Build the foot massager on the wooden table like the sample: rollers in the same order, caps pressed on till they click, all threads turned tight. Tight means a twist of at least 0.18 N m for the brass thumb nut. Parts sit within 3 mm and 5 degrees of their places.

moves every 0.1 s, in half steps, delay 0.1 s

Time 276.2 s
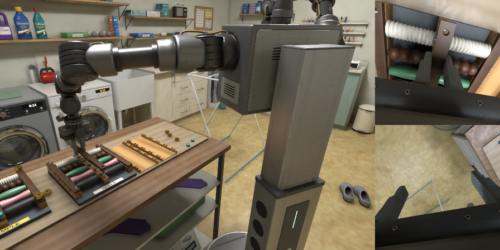C523 R593535542500600500407500464110e655460557 L386625460499600501566500575020e421525419

L502522498502500502500
L500518500
hold
hold
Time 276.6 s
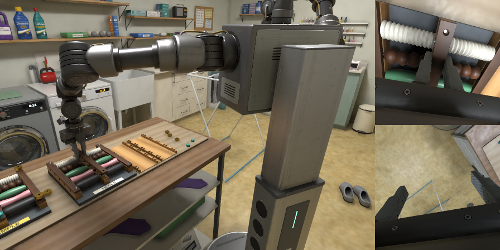C523 R593535542500600500407500464110e655460557 L386628460498600502566500575020e421526419

hold
hold
hold
L500500498
L502502498
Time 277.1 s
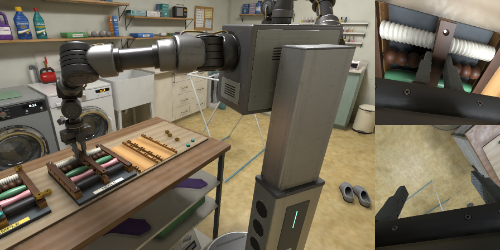C523 R593535542500600500407500464110e655460557 L387628460498600502566500575020e421525419

L502506498
L502508500
L500512500
L500514502
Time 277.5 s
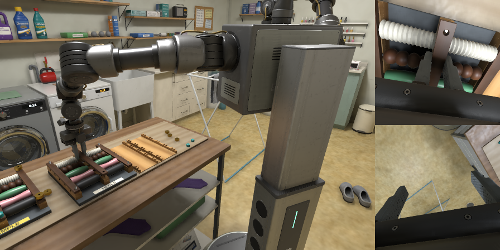C523 R593535542500600500407500464110e655460557 L387629459498600501566500575020e421526419

L500510500
hold
hold
hold
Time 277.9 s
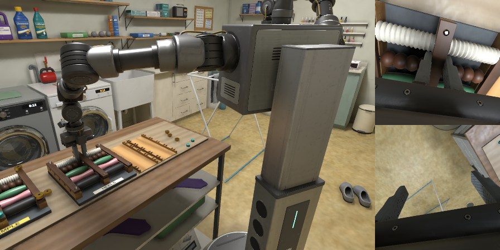C523 R593535542500600500407500464110e655460557 L387631459498600502566500575020e421526420

L500498500500500500510
L500500500500500500508
hold
hold
hold
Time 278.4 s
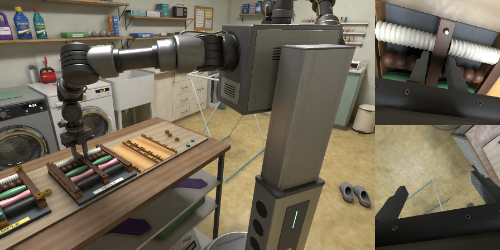C523 R593535542500600500407500464110e655460557 L387631459498600502566500575030e421526420

hold
hold
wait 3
L502478500500500498500
L508456500497500496508
